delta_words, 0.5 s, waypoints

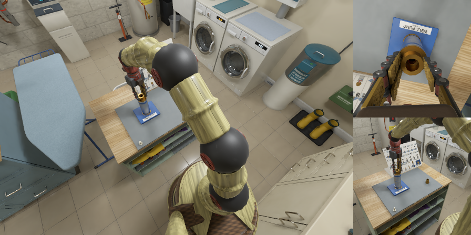R -221 711 563, 0 100 0, -63 0 -77, 40. Camera 1732, 0 87 49, 100 0 0

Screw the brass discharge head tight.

R right 1 tipaway 0 open 14
